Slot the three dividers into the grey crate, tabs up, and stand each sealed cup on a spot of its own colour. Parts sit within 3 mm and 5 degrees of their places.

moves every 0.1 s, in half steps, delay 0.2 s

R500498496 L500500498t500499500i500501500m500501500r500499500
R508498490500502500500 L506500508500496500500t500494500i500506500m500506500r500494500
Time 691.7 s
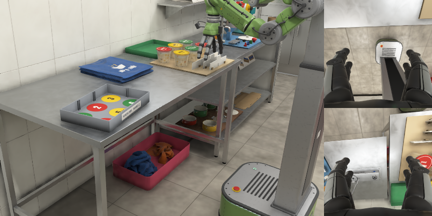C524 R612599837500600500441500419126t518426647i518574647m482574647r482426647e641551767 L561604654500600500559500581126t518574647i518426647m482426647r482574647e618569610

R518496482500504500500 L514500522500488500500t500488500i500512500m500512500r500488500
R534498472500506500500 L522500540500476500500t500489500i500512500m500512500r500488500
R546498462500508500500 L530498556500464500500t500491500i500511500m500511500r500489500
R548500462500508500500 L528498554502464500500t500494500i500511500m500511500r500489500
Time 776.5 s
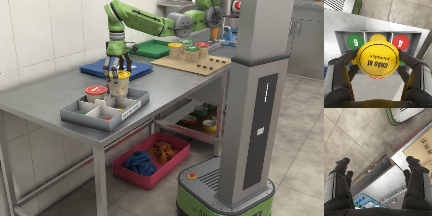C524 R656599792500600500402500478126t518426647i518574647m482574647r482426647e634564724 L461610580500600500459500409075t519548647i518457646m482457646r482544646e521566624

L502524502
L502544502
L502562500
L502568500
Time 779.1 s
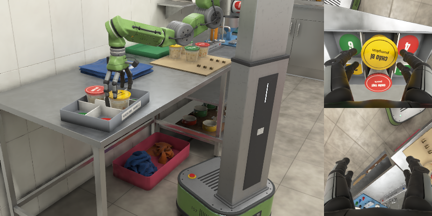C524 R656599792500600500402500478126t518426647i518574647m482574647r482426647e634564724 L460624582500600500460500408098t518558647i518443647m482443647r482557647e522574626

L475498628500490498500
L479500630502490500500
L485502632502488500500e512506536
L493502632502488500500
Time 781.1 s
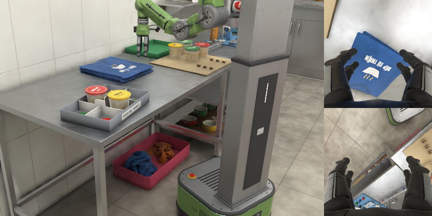C524 R657599792500600500402500478126t518426647i518574647m482574647r482426647e633564724 L480618712500600499499499400098t518557647i518443647m482443647r482557647e531577659

L587498597504490498500
L591498595504490498500
L595500591502488498500
L597500589502488500500
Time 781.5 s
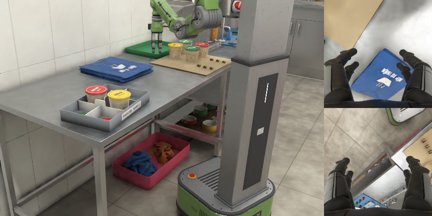C524 R657599792500600500402500478126t518426647i518574647m482574647r482426647e633564724 L498618734499600499507499400098t518557647i518443647m482443647r482557647e533579670

L599498585502488500500
L601498583502488500500e528488560
L603498581504488498500
L603498577504490498500
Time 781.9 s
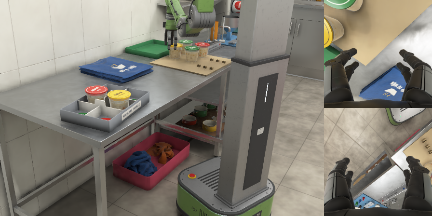C524 R657599792500600500402500478126t518426647i518574647m482574647r482426647e633564724 L518619754499600499516499401098t518557647i518443647m482443647r482557647e537579683

L595498571502490500500
L586498561502492500500
L566500542504494498500
L544504526504496498500
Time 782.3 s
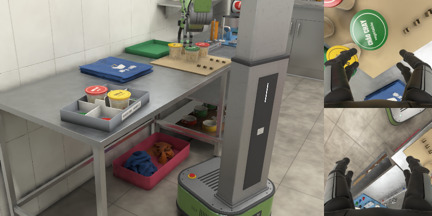C524 R657599792500600500402500478126t518426647i518574647m482574647r482426647e633564724 L540619771499600498524499403098t518557647i518443647m482443647r482557647e544575697

L520504510
hold
hold
hold
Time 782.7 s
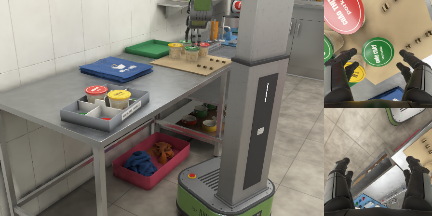C524 R657599792500600500402500478126t518426647i518574647m482574647r482426647e633564723 L550619778499600499527499404098t518557647i518443647m482443647r482557647e549572702

L498522498
L498544498502500498500
L498548498
L498540498
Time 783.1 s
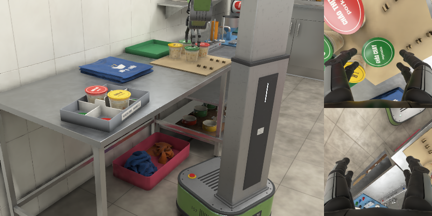C524 R657599792500600500402500478126t518426647i518574647m482574647r482426647e633564724 L550621778500600500527500404098t518557647i518443647m482443647r482557647e548573702

L498524496
hold
hold
hold
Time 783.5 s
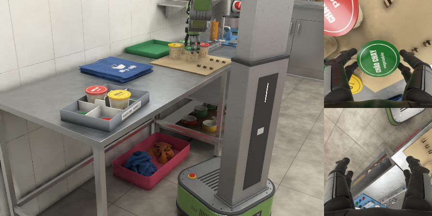C524 R657599792500600500402500478126t518426647i518574647m482574647r482426647e633564724 L550630778501600500527500404098t518557647i518443647m482443647r482557647e548576701

Lt500497500i500503500m500503500r500498500
Lt500491500i500508500m500508500r500492500
Lt500488500i500512500m500512500r500489500
Li500511500m500511500r500488500
Lt501500500i500505500m500505500r500495500
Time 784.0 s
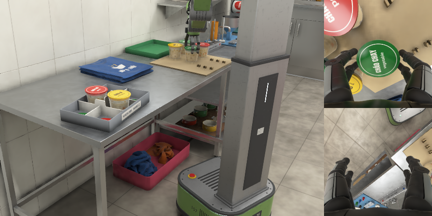C524 R657599792500600500402500478126t518426647i518574647m482574647r482426647e633564724 L550630778501600500527500404092t518554647i518446647m482446647r482555647e548577700

L500498498t500508500i500499500m500501500r500496500
Lt500498501i500511500m500510500r500491500
Lt500488500i500522498m500522498r500479498
Lt500480499i500530495m500530495r500470495
Li500529495r500470495
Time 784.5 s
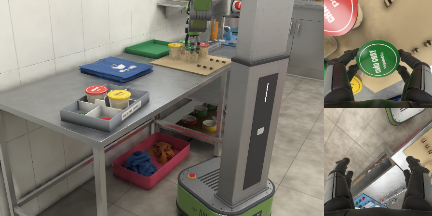C524 R657599792500600500402500478126t518426647i518574647m482574647r482426647e633564724 L550630778501600500527500404082t518552647i518454647m482455647r482546647e548577700

L500494496
L500476496
L500450498
L496420498
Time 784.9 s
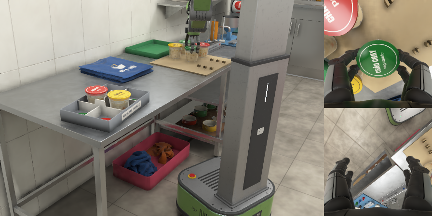C524 R657599792500600500402500478126t518426647i518574647m482574647r482426647e633564724 L550630778500600500527500404076t519548647i518456647m482457647r482544646e548577700

L488400490
L462402470
L432420448498498500500
L411454427
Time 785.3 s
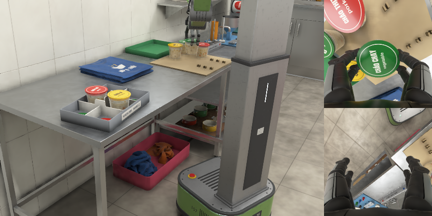C524 R657599792500600500402500478126t518426647i518574647m482574647r482426647e633564724 L549616777501600501527501404076t519548647i518456647m482457647r482544646e548572701

L401482417
L397496411498498502500
L399498411
L401498409
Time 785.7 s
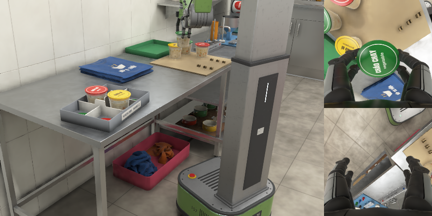C524 R657599792500600500402500478126t518426647i518574647m482574647r482426647e633564724 L532605763501600501528501404076t519548647i518456647m482457647r482544646e541570691

L403498405498498500500
L405498403
L407498401
L409498399496498502500
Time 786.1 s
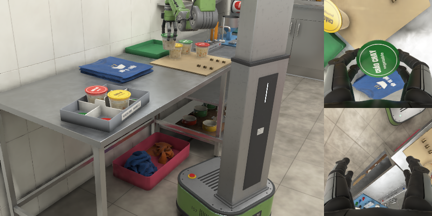C524 R657599792500600500402500478126t518426647i518574647m482574647r482426647e634564724 L511605744501600502529501404076t519548647i518456647m482457647r482544646e535571676

L411500397
L413500393498498502500
L417498391
L421498391
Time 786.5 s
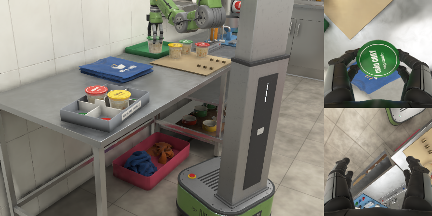C524 R657599792500600500402500478126t518426647i518574647m482574647r482426647e634564724 L491605723501600501530501405076t519548647i518456647m482457647r482544646e532570664

L423498389498498500500
Re500502500 L425498387e490482472
L427498385498498502500
L431498383
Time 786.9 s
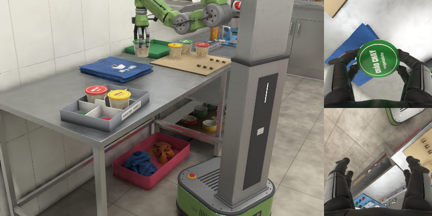C524 R657599792500600500402500478126t518426647i518574647m482574647r482426647e634564724 L474605701501600501531501405076t519548647i518456647m482457647r482544646e531569655

L433500380
L437498380498498502500
L439498378
L443498378498498500500
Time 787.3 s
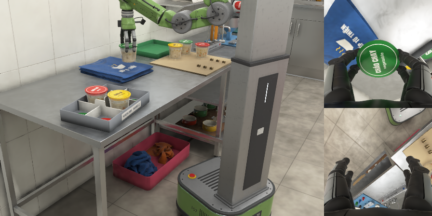C524 R657599792500600500402500478126t518426647i518574647m482574647r482426647e634564724 L459605676500600501532501405076t519548647i518456647m482457647r482544646e527567650

L445496376
L449496374498498502500
L453498374
L455496372498498502500
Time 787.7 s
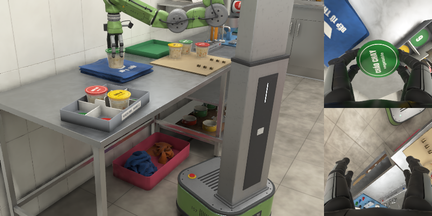C524 R656599792500600500402500478126t518426647i518574647m482574647r482426647e634564724 L446605650501600501533501406076t519548647i518456647m482457647r482544646e519565645

L457496372
L461496370
L465496370498498502500
L467496368
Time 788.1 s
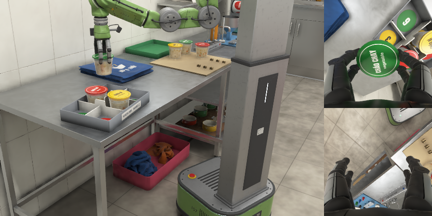C524 R656599792500600500402500478126t518426647i518574647m482574647r482426647e634564724 L436605624501600501534501406076t519548647i518456647m482457647r482544646e509563636

L471496368
L473496368498498502500
L477496370
L481500378
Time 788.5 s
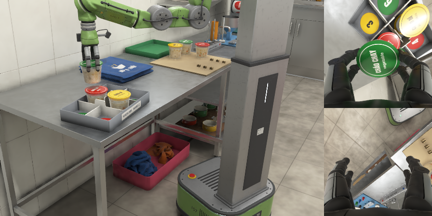C524 R656599792500600500402500478126t518426647i518574647m482574647r482426647e634564724 L429605596501600501535501406076t519548647i518456647m482457647r482544646e498558624

L487506394496498504500
L493516428
L498522462
L502514486
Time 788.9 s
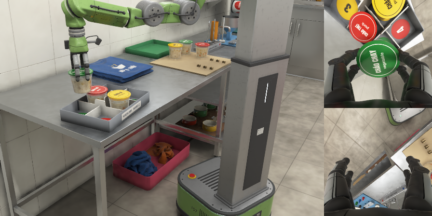C524 R656599791500600500402500478126t518426647i518574647m482574647r482426647e634564724 L424607571501600501536501407076t519548647i518456647m482457647r482544646e490552609

hold
L502496500
hold
L502500500
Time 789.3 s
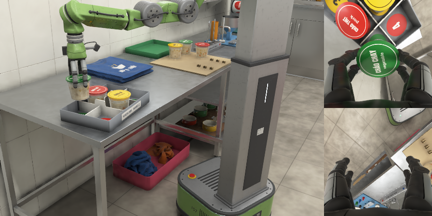C524 R656599792500600500402500478126t518426647i518574647m482574647r482426647e634564724 L424610566500600500537500407076t519548647i518456647m482457647r482544646e489553607

L502514500
L502532500t499485499i501528495m501528495r501471495
L502552502i501528495m501528495r501471495
L502566502i501529495m501528494r501471495
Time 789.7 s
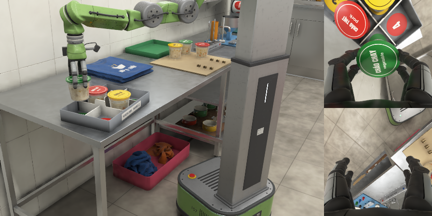C524 R656599792500600500402500478126t518426647i518574647m482574647r482426647e634564724 L424612566500600500537500407076t519548647i518456647m482457647r482544646e489553607

L502566502i501529495m501528494r501471495
L502556500i501528495m501528494r501471495
L504540500i501528495m501528495r501471495
L504524500i501528495m501528495r501471495
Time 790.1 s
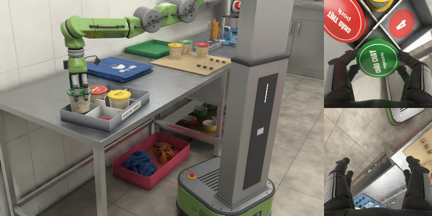C524 R656599792500600500402500478126t518426647i518574647m482574647r482426647e634564724 L423626566500600500537500407076t518548647i518456647m482457647r482544646e489558607

Li501528495m501528495r501471495
L502500500i501528495m501527495r501471495
L502500500i501528495m501528495r501471495
Li501528495m501528495r501471495
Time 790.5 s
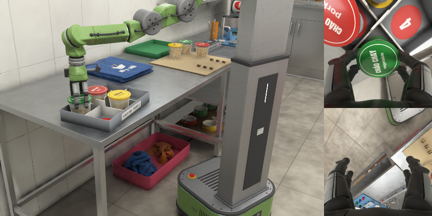C524 R656599792500600500402500478126t518426647i518574647m482574647r482426647e634564724 L423632566500600500537500407076t518548647i518456647m482457647r482544646e489560607

Li501528495m501528495r501471495
Li501528495m501528494r501471495
Lt500488500i501521498m501521497r501478498
Lt500496500i500507500m500507500r500492500
Lt500501500i500499500m500499500r500501500
Lt500501500i500499500m500499500r500501500
Lt500501500i500499500m500499500r500501500
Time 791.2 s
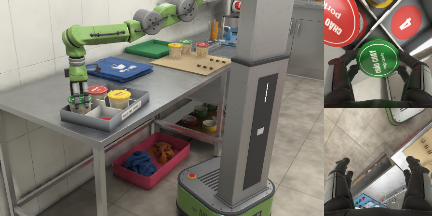C524 R656599792500600500402500478126t518426647i518574647m482574647r482426647e634564724 L423632566499600500537500407077t519549647i518455647m482456647r482545647e489560607

Lt500502500i500498500m500498500r500502500
Lt500505500i500493500m500493500r500506500
Lt500510500i500489500m500488500r500511500
L502494500t500507500r500509500
L502482500t500502500i500495500r500505500
L502466500t500498500r500501500
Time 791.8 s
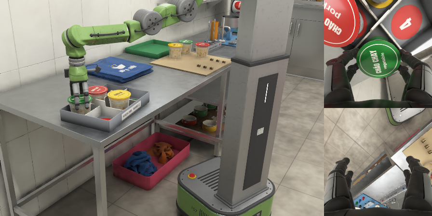C524 R656599792500600500402500478126t518426647i518574647m482574647r482426647e634564724 L423632566500600500537500407092t519556647i518448647m482449647r482552647e489560607

L502450500
L502444500
L502452500
L502464500
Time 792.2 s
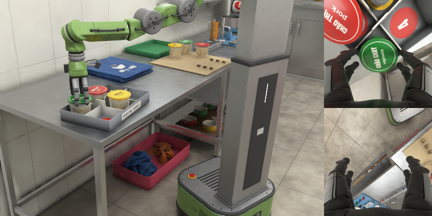C524 R656599792500600500402500478126t518426647i518574647m482574647r482426647e634564724 L423626566499600500537500407098t519557647i518443647m482443647r482557647e489559607

L502480500
hold
hold
hold
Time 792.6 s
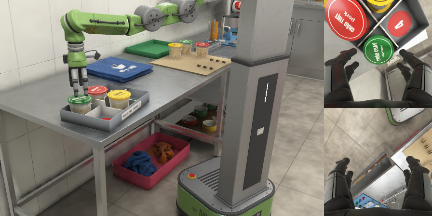C524 R656599792500600500402500478126t518426647i518574647m482574647r482426647e634564724 L423618566499600500537500407098t519557647i518443647m482443647r482557647e489557607

hold
hold
L506496502
hold
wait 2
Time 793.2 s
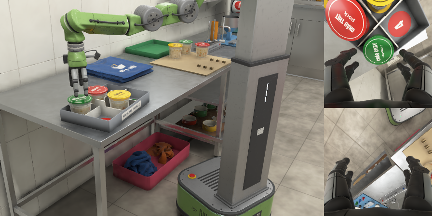C524 R656599792500600500402500478126t518426647i518574647m482574647r482426647e634564724 L424618566500600500537500407098t519557647i518443647m482443647r482557647e489557607

hold
B506497504
B517490511
B530481520
B540475527
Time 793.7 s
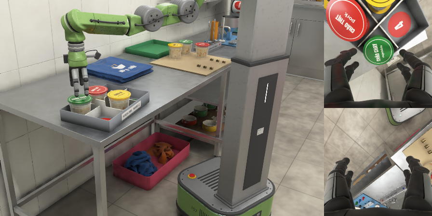C524 R656598792500600500403500478126t518426647i518574647m482574647r482426647e633564725 L424618566500600500537500407098t519557647i518443647m482443647r482557647e489557608

B546472531
B547473530
B542475527
B532481522
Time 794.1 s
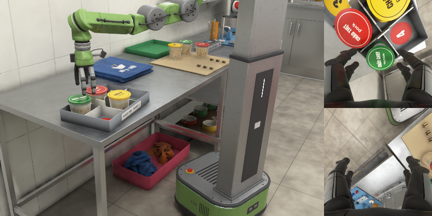C524 R644599815500600500404500470126t518426647i518574647m482574647r482426647e626564746 L430618572500600500544500410098t519557647i518443647m482443647r482557647e492557619

B519489514
hold
hold
hold
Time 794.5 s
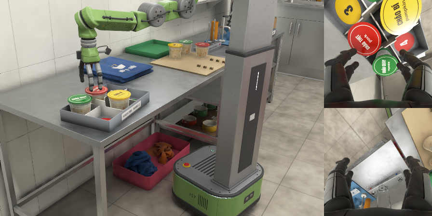C524 R631600836501600499407500464126t518426647i518574647m482574647r482426647e618564764 L433618579500600499549499413098t519557647i518443647m482443647r482557647e492557628

hold
hold
hold
hold
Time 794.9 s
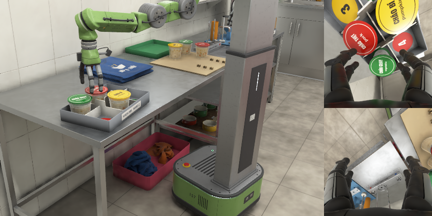C524 R631598833500600501407500464126t518426647i518574647m482574647r482426647e618564763 L434619576500600500550500413098t519557647i518443647m482443647r482557647e492557627

hold
hold
hold
L504498524
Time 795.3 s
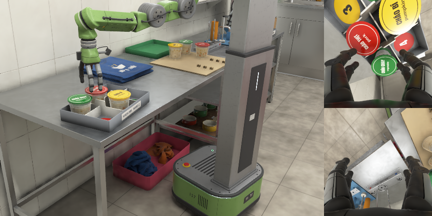C524 R631599834500600500407500464126t518426647i518574647m482574647r482426647e618564764 L433618578500600499550500413098t519557647i518443647m482443647r482557647e492557628

L504498554
L505498584
L505498606500502500500
L509498620
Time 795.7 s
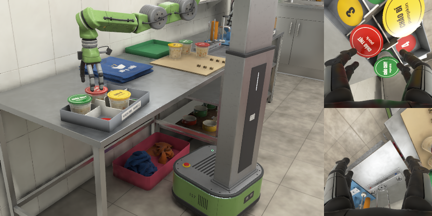C524 R631599834500600500407500464126t518426647i518574647m482574647r482426647e618564764 L433618583499600500550500413098t519557647i518443647m482443647r482557647e494560632

L511498626502502498500
L513500630502502498500
L517500630
L521500630502502498500
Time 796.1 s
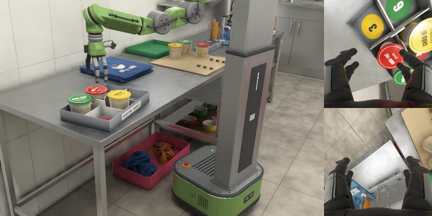C524 R631599834500600500407500464126t518426647i518574647m482574647r482426647e618564764 L435618607499600499549500413098t519557647i518443647m482443647r482557647e501568646

L521500630
L523500630502504500500
L527500628
L531500626502502498500
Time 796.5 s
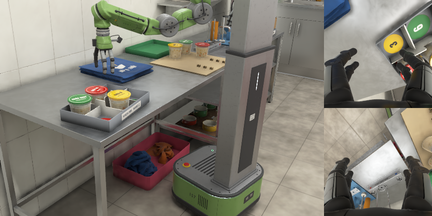C524 R631599834500600500407501464126t518426647i518574647m482574647r482426647e618564764 L438618636499600499547499412098t519557647i518443647m482443647r482557647e510574660

L533500626502502498500
L535500626e534504532
L539500626502502498500e530504530
L541500624e526506526
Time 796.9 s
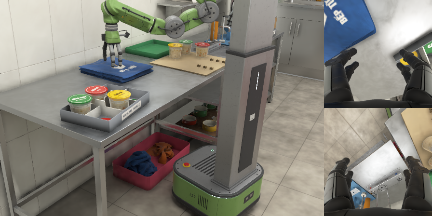C524 R631599834500600500407500464126t518426647i518574647m482574647r482426647e618564764 L444618663499600499546499411098t519557647i518443647m482443647r482557647e518577670

L545502622504502500500e522508524
L547500622504504500500e522500522
L551500622e518498522
L553500620502502498500e510500524
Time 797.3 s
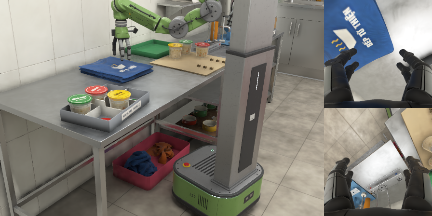C524 R631599834500600500407500464126t518426647i518574647m482574647r482426647e618564764 L453618690499600499545499411098t519557647i518443647m482443647r482557647e525578675

L555500618502502498500e504504526
L557498618e504500528
L561500616502502500500e502498530
L563500614502504500500e500498536
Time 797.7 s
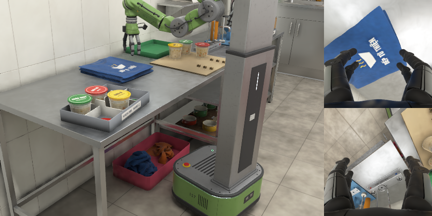C524 R631599834500600500407500464126t518426647i518574647m482574647r482426647e618564764 L464618717500600499543499410098t519557647i518443647m482443647r482557647e528578681

L567500612e498498542
L569498611e498500548
L571498611502502498500
L573498609
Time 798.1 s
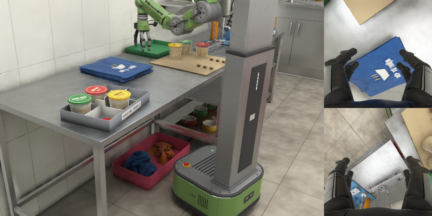C524 R631599834500600500407500464126t518426647i518574647m482574647r482426647e618564764 L477618742499600499541499409098t519557647i518443647m482443647r482557647e528577688

L577498607504502500500
L579500605504504500500
L583498605
L585498601
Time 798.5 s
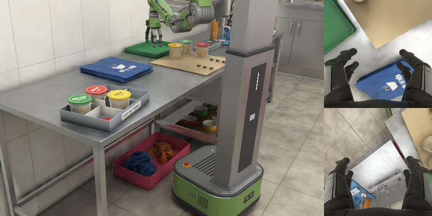C524 R631599834500600500407500464126t518426647i518574647m482574647r482426647e618564764 L493618765499600499540499409098t519557647i518443647m482443647r482557647e528577701

L585498599502502500500
L587498597
L589496597504502498500e527468570
L593498595504504498500
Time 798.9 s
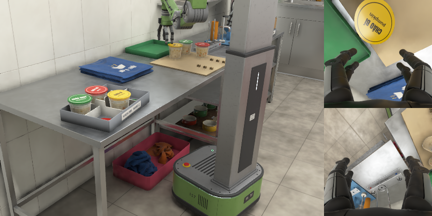C524 R631599834500600500407500464126t518426647i518574647m482574647r482426647e618564764 L510618787499600498539499408098t519557647i518443647m482443647r482557647e531575716

L593498591
L587496581504502500500
L577496571
L558500550
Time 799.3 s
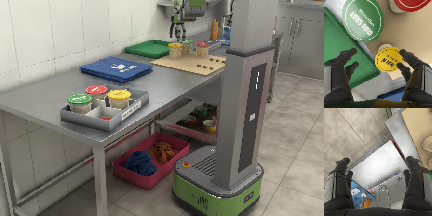C524 R631599834500600500407500464126t518426647i518574647m482574647r482426647e618564763 L530619808500600498537498407098t519557647i518443647m482443647r482557647e538567733

L538504532
L518502514
L506498502
hold
